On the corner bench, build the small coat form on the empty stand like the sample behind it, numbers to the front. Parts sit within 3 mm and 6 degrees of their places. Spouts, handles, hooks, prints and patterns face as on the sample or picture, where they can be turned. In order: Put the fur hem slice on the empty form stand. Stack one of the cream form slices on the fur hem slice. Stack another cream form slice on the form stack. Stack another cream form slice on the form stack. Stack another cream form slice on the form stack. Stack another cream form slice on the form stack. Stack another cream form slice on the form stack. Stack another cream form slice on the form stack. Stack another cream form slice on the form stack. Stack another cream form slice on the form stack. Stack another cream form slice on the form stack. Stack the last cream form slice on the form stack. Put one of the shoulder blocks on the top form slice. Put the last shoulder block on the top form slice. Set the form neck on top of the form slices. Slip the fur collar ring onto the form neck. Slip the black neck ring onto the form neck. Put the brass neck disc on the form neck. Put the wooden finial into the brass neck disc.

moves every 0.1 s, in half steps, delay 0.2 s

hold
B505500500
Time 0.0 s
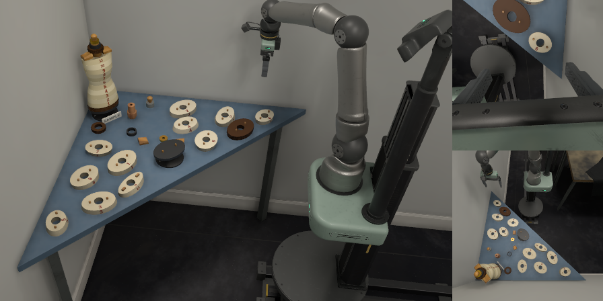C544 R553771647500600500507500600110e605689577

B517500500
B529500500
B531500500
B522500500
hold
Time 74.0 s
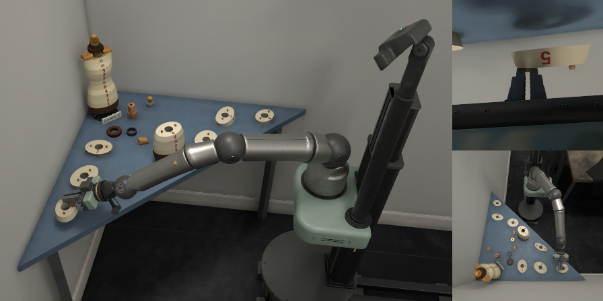C544 R388826524409539510488498401006e522761528

R578458574498528491500
R578460574499528493500
R578458571499528493500
R578456571499528496500
R579456573500528497500
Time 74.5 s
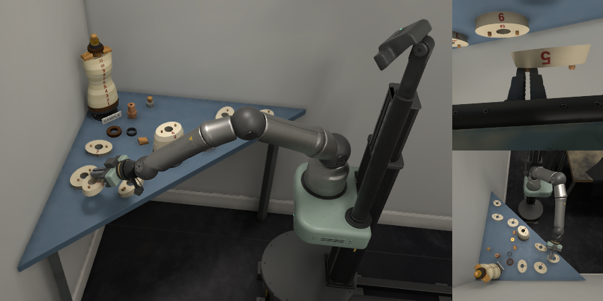C544 R410815543417547531464499407006e534737527

R578458571503528498500
R578456571504528499500
R577456572503528500500
R578454571504528502500
R578456571505528504500
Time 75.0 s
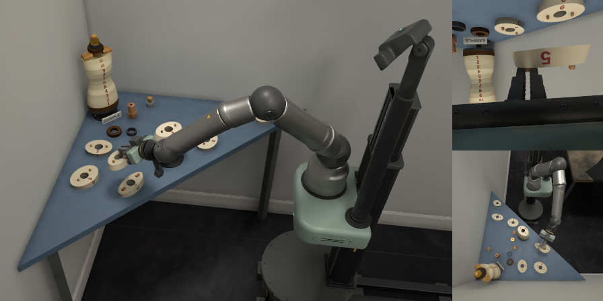C544 R432803563429548551442501419006e546721531

R577456569506526505500
R578458571506526505500
R580470570508526507500
R579486573509526508500
R573502567509524508500
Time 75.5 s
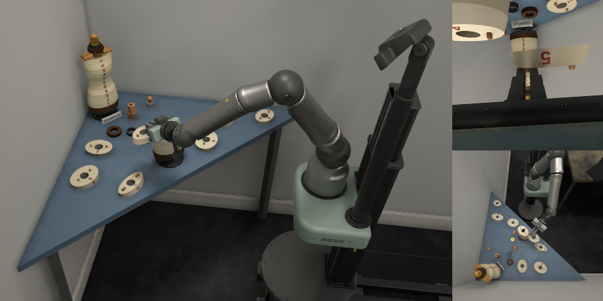C544 R453791582442543569424501436006e558710535

R565514558508520507500
R542524538506512505500
R519528518502506503500
R506520505
hold
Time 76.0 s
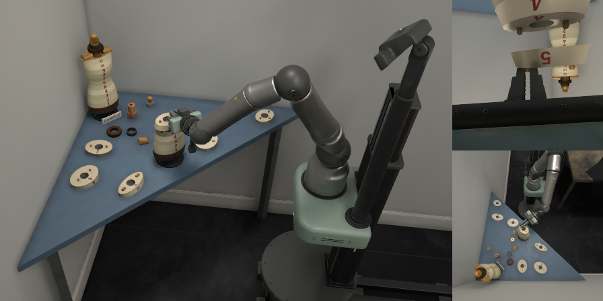C544 R471792598454534582413500451006e561708536

hold
hold
R500510500
R502520499500502500500
R502522499
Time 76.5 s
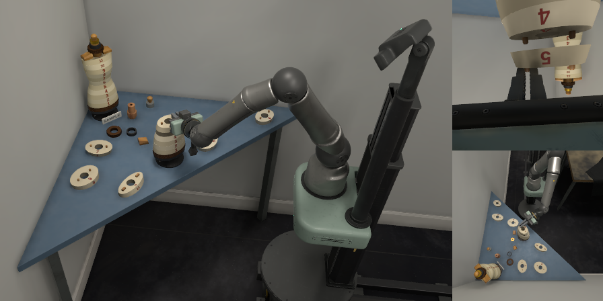C544 R472794599455534582412499452006e559709535

R499520498
R500514500
hold
hold
hold
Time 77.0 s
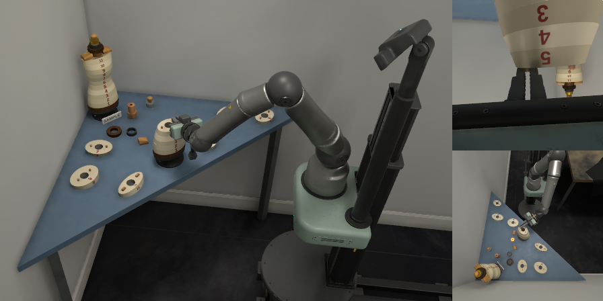C544 R472799599455533583412499453006e556711534

R500500500500500500516
hold
hold
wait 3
R500478500
R504462502496502501500
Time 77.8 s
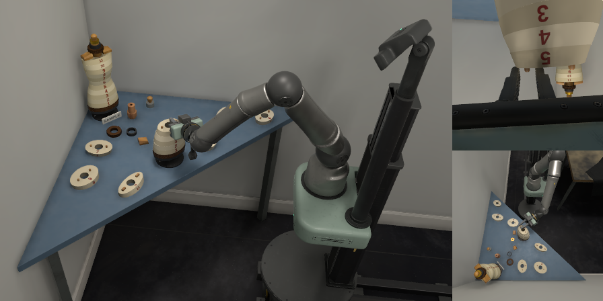C544 R472799599455533583412499453022e556711534

R518474514486506508500
R532498525476510518500
R548516536465518527500
R558526541458522530503
R562528543455526530500
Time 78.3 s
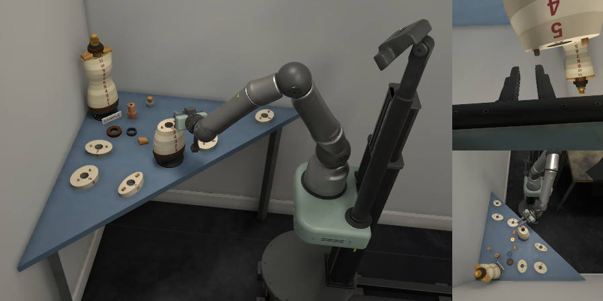C544 R477795602456540581410485459022e563706538

R562528543457528529505
R562530543457530529500
R562530543457532526504
R562528543458536525500
R560528542458538525505
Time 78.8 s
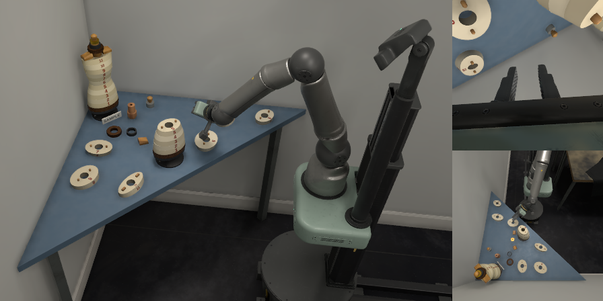C544 R494803614462560570414449497034e572700549

R562528540459538522500
R563528542460540521504
R563528542462542519500
R560528542464542515505
R559526540465542514500
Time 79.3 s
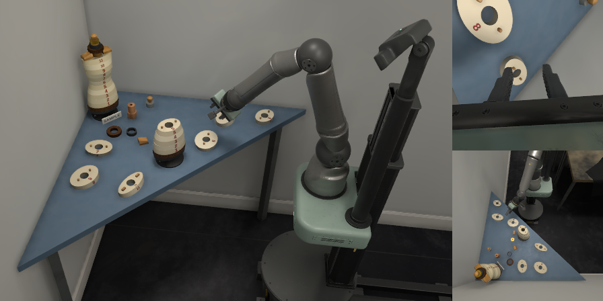C544 R512811626470578555436441549043e578698557

R557526537467542513505
R559526537467546510500e515502549
R562526540467548510504e514504550
R562526540466550509500
R563526542468552507505
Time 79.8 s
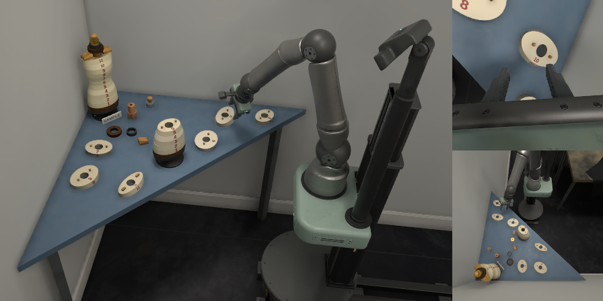C544 R528818637480590539472456586057e582697570

R564526539470552503500
R564526539471552502504
R562526540472554499500
R563524542474554495505
R561522539478550494500
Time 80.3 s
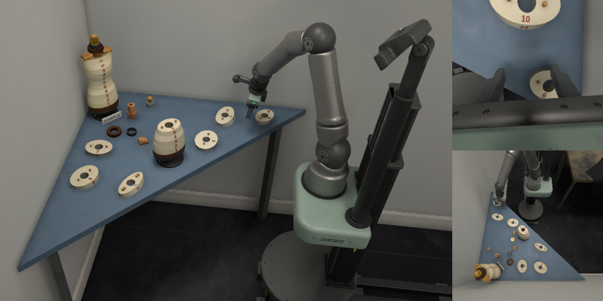C544 R545825648490598519520484597066e585700585

R555522535479548493510
R544518527484538495500
R530512519489528496500
R519506511495516496500
hold
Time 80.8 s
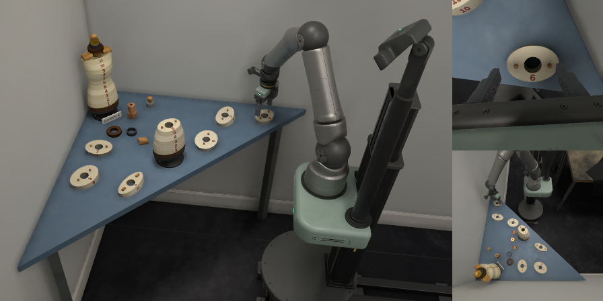C544 R560830657499600502559500581081e582706597

hold
hold
R500516500
R500532500
R500538500
R500532500
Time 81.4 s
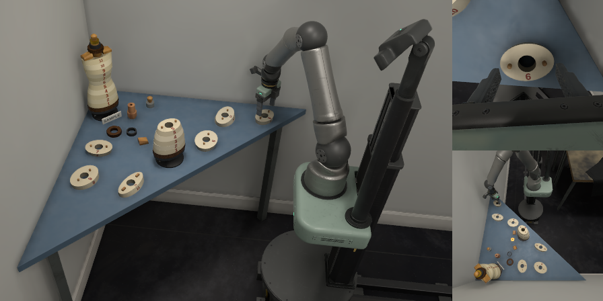C544 R561832658500600500563500578081e581708600

R500518500
hold
hold
R500502500500500500494
hold
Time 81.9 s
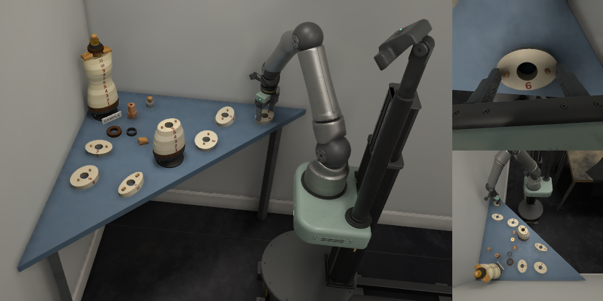C544 R561839658500600500563500578081e579710603

R500504500500500500494
hold
R500502500500500500494
hold
R499502498500500500494
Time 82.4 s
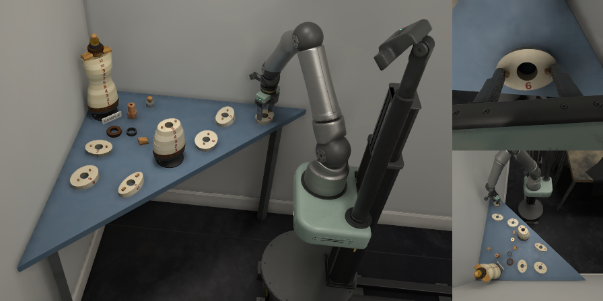C544 R561839659500600500563500578066e579710603

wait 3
R498484497
R492464493
R471454479500502500500
R447456465500504500500
R430456453499504498500
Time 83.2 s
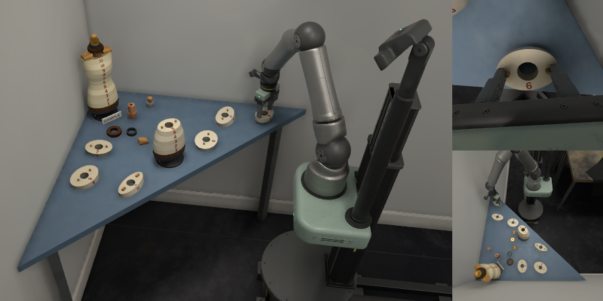C544 R560833657500600500563500578066e580709600

R425454447499504498500
R423452446500504500500
R423452446500504500500
R423454446498504501500
R421454445498504501500
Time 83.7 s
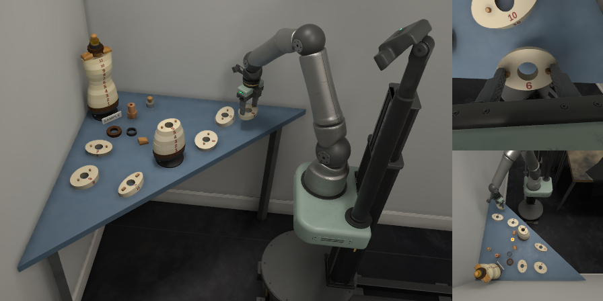C544 R540821644500600501566499575066e578703587

R423454446500504500500
R423454446500504500500
R423452446500506500500
R423452446
R423454446500504500500
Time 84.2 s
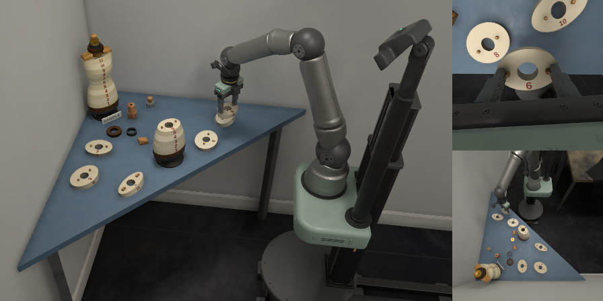C544 R518808628500600500569500572066e576701578

R425454447498504501500
R423454446498504501500
R423452446501504502500
R423456446500506500500
R423458446
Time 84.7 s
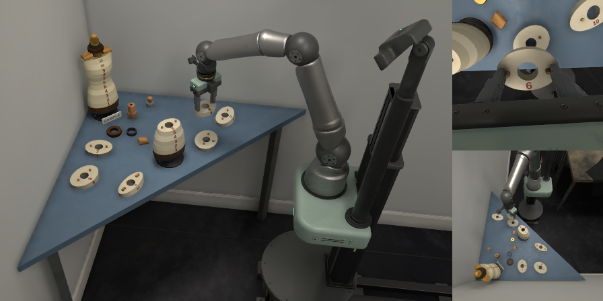C544 R497794613500600500572500569066e571702572

R421470445500504500500
R420486443501504502500
R424504448500504500500
R433514453498504501500
R457524470
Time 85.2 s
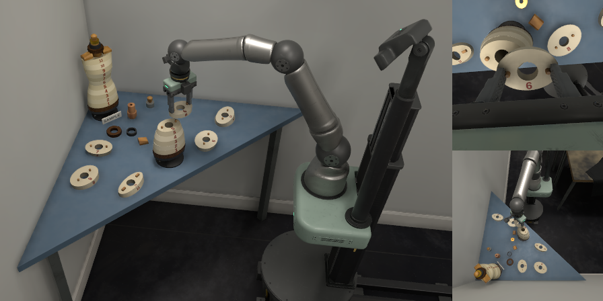C544 R475786598500600501575499566066e560707568

R482528486
R495518496
hold
hold
hold
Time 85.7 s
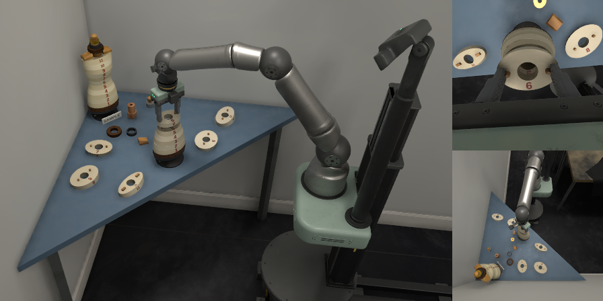C544 R467792592500600500576500565066e552712567

R500510500
R500520500
R500524500
R502520499
R500512500
R499504498
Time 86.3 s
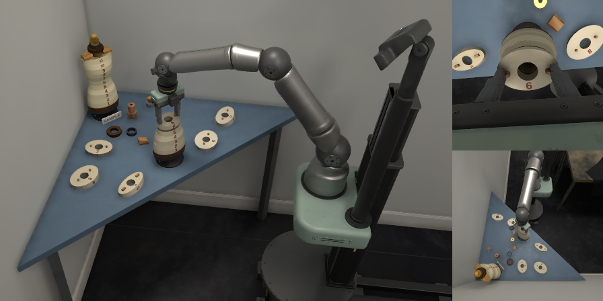C544 R467795592500600500576500565066e551713567

hold
R500502500500500500500
hold
R500500500
R500500500500500500515
hold
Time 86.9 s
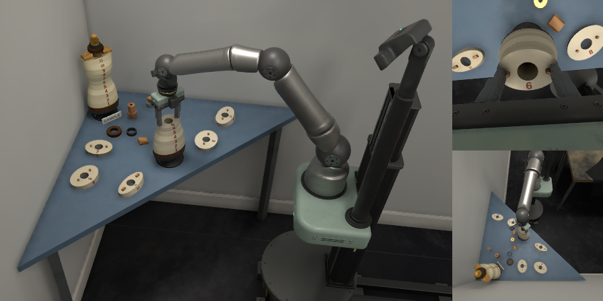C544 R467796592500600500576500565066e551713567

hold
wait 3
R500480500
R496464501
R477474503504498505500
R452496504506496508500
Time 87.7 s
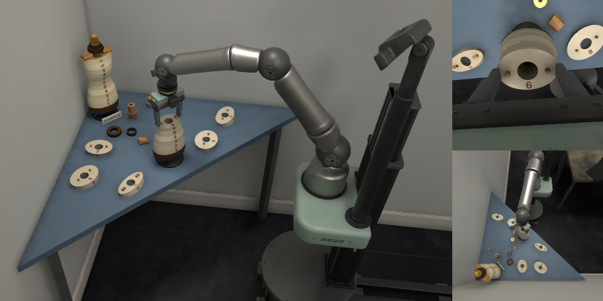C544 R467795592500600500576500565081e551713567

R428516505509492511500
R412528510511490514494
R406536510512490516500
R408540508512490516494
R411548509514490517494
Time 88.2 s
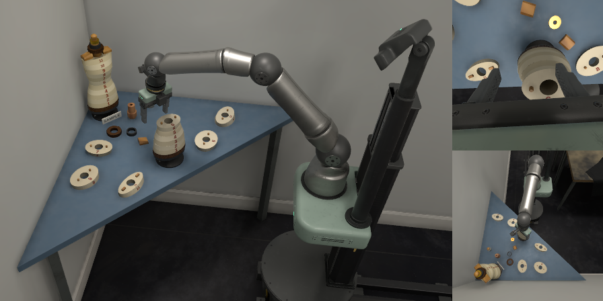C544 R452795594492599506572502569078e543720567

R415554511514492517494
R419558510514492517494
R422564510515490516494
R425568511515490516494
R428570508515490516494
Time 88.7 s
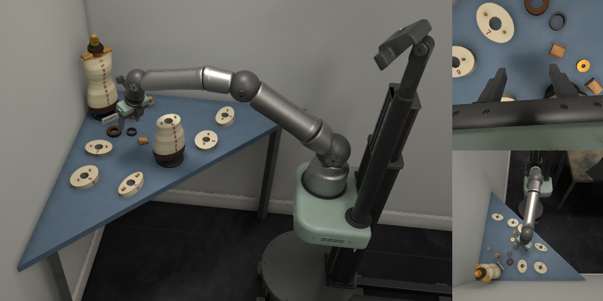C544 R430806596478596516567503575063e529737567

R434564506514492515494
R441556505513492513494
R453544508510494510494
R468530505508496507494
R484514502504498505494
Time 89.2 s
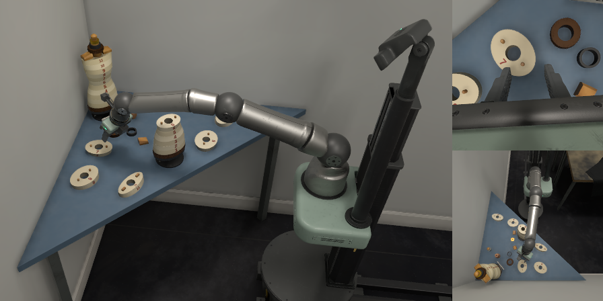C544 R409826598462589526559501581048e519758566

R494504499501500502494
R498500501501500502494
R500500500500500500494
R500498500500500500494
R500502500500500500494
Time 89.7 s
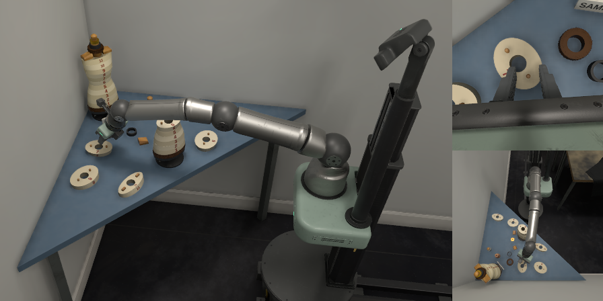C544 R405830599459587529557500582033e517766566

R500502500500500500496
R500512500
R500530500
R500538500
R498532501
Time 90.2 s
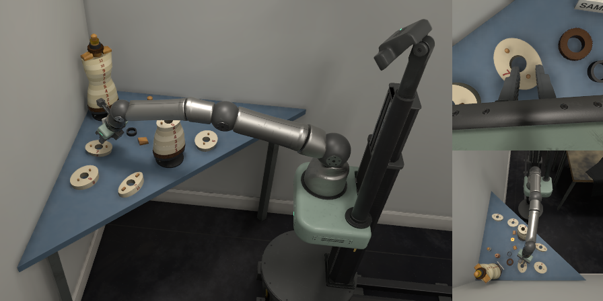C544 R405831599459587529557500582023e517766566

R498520501
hold
hold
R500504500500500500477
hold
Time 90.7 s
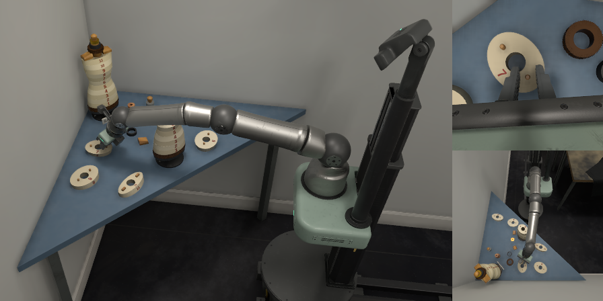C544 R405837599459587529557500582023e516769566

hold
hold
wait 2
R503484500
R507464499
R524442502
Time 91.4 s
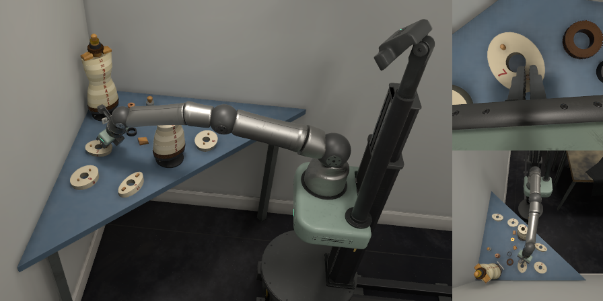C544 R405837599459586529557500582006e516769566

R544436501
R558428500
R564424498
R567422501
R567424501
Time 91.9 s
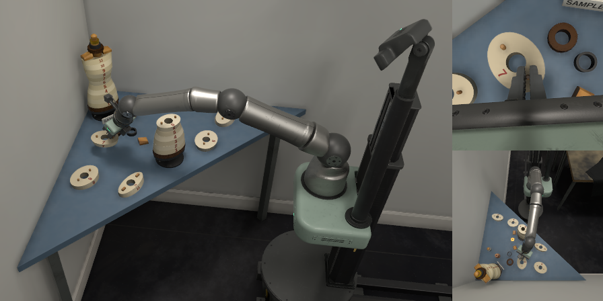C544 R413823599459586529557500582006e523748563

R567426501
R566424500
R566424500
R566428500499498498500
R564436501499492498500
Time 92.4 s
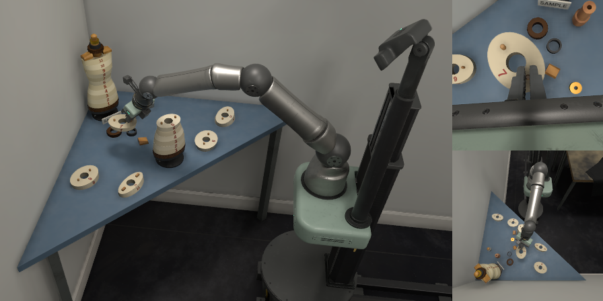C544 R432801599459586529557500582006e540723561

R561446500499486498500
R559456497499480496500
R559466497499474496500
R556478497498466497500
R555486495499460498500
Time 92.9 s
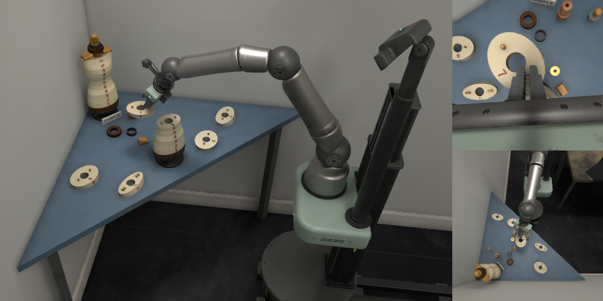C544 R450785599457587524548500588006e558707562

R552494495500454500500
R552500495498452501500
R548504496500456503500
R540506496501462504500
R526516498500474503500
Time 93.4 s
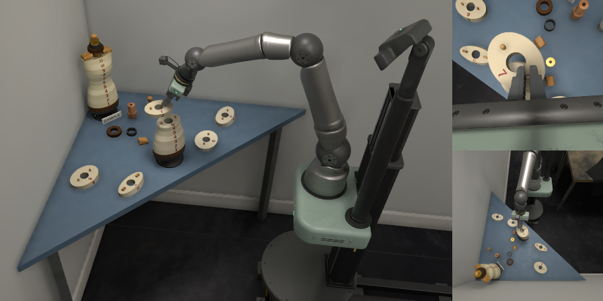C544 R465782598452588505511500599006e574700569

R512524499500488500500
R502518499500496500500
hold
hold
hold
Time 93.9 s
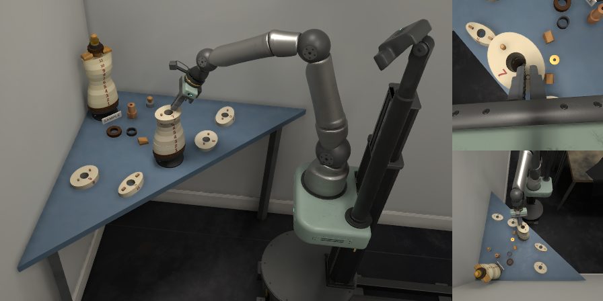C544 R471785597450586496491500600006e579699572

R500510497
R500520497
R499522498
R500520500
R500512500
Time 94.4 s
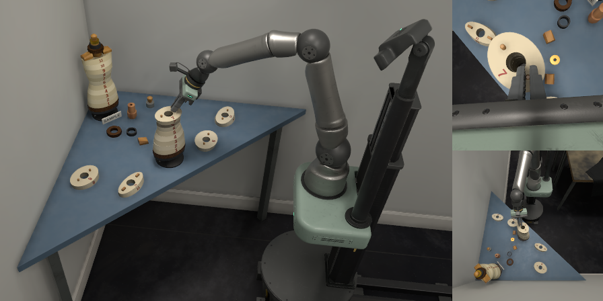C544 R471788597450586496491500600006e578699572

R500504500
hold
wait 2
R500500500500502500517
hold
hold
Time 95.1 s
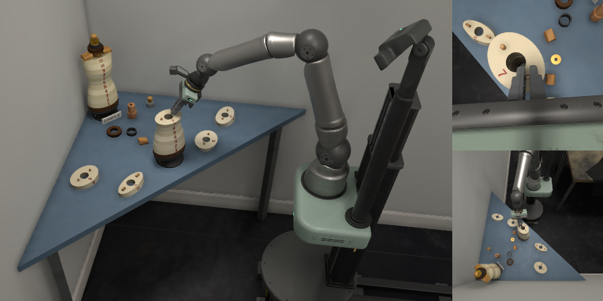C544 R471790597450586495491500600006e577699573

hold
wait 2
R501478502
R505464504500500497500
R525484516498504491500
R545518531496508485500
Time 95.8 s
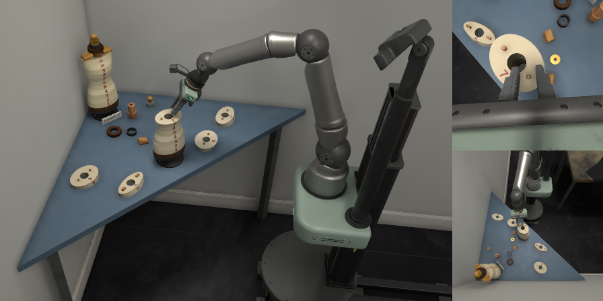C544 R471787597450586496492500600023e578699572

R564544544496512478500
R572560547496516472518
R568574546496518472500
R561584539498518471529
R550592532498516471500
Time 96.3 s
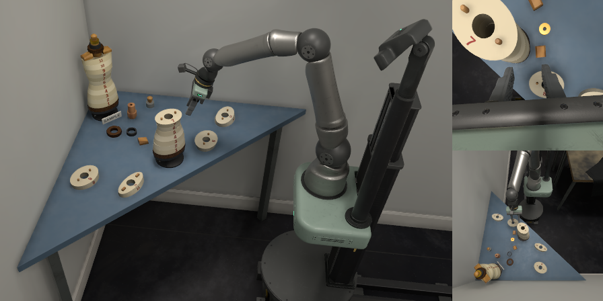C544 R486796607466594497503504600041e579699573

R541600524498516471512
R534598521499516473500
R529588518502516476500
R524568514501512482500
R516548508501508489500
